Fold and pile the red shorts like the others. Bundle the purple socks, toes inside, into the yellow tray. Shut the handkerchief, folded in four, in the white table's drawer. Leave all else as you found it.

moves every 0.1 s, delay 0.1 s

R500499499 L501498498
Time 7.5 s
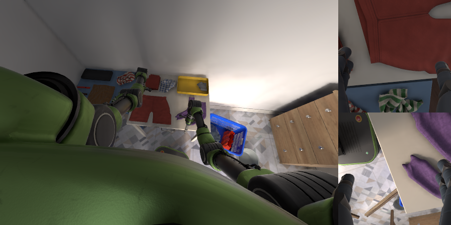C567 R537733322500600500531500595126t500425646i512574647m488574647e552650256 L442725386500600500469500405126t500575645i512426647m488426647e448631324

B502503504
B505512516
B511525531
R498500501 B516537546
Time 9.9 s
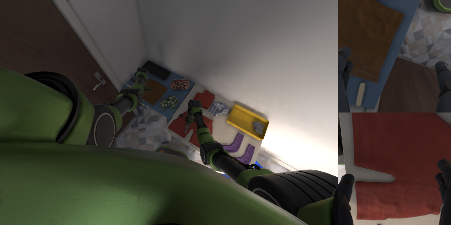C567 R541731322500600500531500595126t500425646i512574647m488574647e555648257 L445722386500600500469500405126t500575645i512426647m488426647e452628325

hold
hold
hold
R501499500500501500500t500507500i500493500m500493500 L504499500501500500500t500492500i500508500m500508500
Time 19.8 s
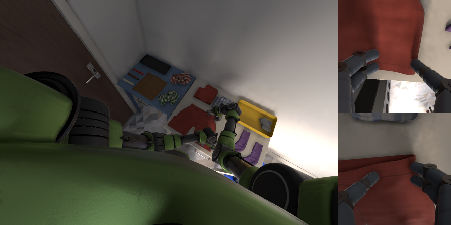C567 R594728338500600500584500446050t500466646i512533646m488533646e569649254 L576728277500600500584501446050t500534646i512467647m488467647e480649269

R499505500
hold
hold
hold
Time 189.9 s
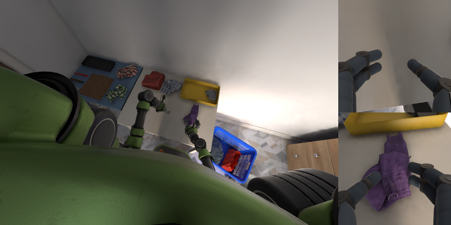C567 R545712321525550583596500471042t500469645i512528647m488529647e561647193 L487699338515597519587496451040t500529645i512472647m488472647e448653251

R499500497
R499499496
R499499495
R498499493
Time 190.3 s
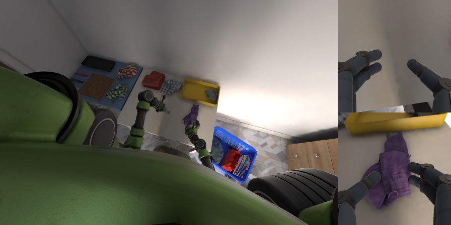C567 R545712320525550583596500471042t500469645i512528647m488529647e561646193 L487699338515597519587496451040t500529645i512472647m488472647e448653251

R498499492
R498499492
R498498493499500500500
R498497495498500501500
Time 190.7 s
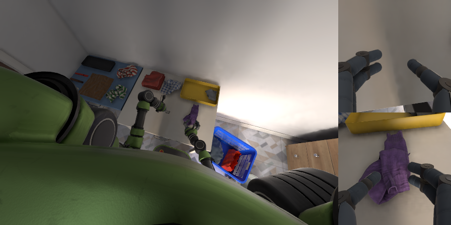C567 R544712318525550583596500471042t500469645i512528647m488529647e562646191 L487699338515597519587496451040t500529645i512472647m488472647e448653251

R498494497496500501500
R499490498495500502500
R499487499494500502500
R500484499493500502500
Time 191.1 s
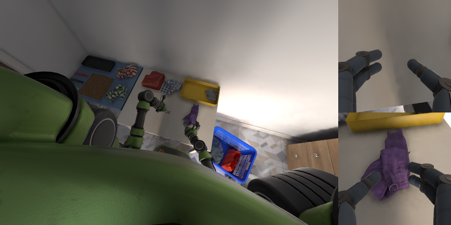C567 R544710317524554581596500472042t500469645i512528647m488529647e562645190 L487699338515597519587496451040t500529645i512472647m488472647e448653251

R500482499493500502500
R501482499493501502500
R501486499495501501500
hold
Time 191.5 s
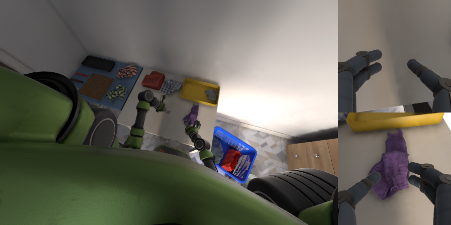C567 R544705317523560577596500471042t500469645i512528647m488529647e562644188 L487699338515597519587496451040t500529645i512472647m488472647e448653251

hold
hold
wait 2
R500498502498500501500t500505500i500495500m500495500
R502496506496500501500
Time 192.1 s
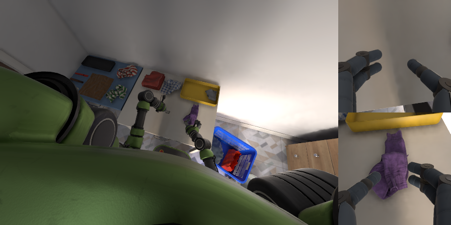C567 R544704317523561575596500471042t500469645i512528647m488529647e562644188 L487699338515597519587496451040t500529645i512472647m488472647e448653251

R503493511492500502500t500505500m500495500
R505491515489500503500t500506499i500495499m500495499
R507490520486500504500t500501500i500499500m500499500
R509489523483500505500
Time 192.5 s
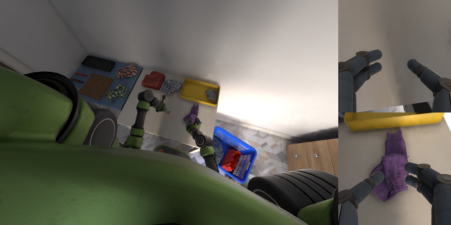C567 R545703320522567571596500471031t500475645i512523647m488524646e559646191 L487699338515597519587496451040t500529645i512472647m488472647e448653251

R510490526481500506500
R510491527480500506500
R510493527480500506500
R510494527480500506500
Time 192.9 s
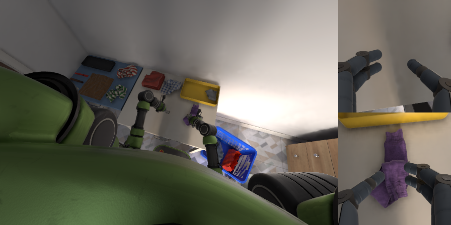C567 R547700327517580557596500471031t500475645i512523647m488523647e555650204 L487699338515597519587496451040t500529645i512472647m488472647e448653251

R509496526479501505500
R509498526479501505500
R509501526479501504500
R509503526479501504500
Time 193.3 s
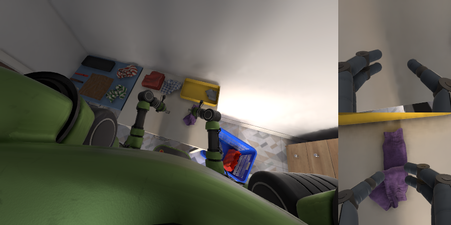C567 R550699335512592538596499471031t500475645i512523647m488523647e555653223 L487699337515597519587496451040t500529645i512472647m488472647e448653251

R509505525479501504500
R508507525479501504500
R508510525479501504500
R507512525479501504500
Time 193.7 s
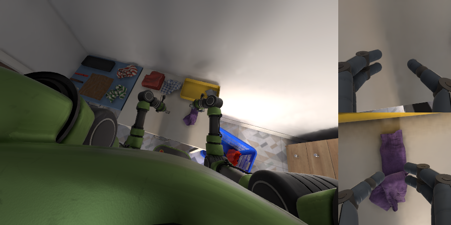C567 R553701343508598516595497470031t500475645i512523647m488523647e557652243 L487699337515597519587496451040t500529645i512472647m488472647e448653251

R508515525479501503500
R508516524480501503500
R507516521482500503500
R506514517484500503500
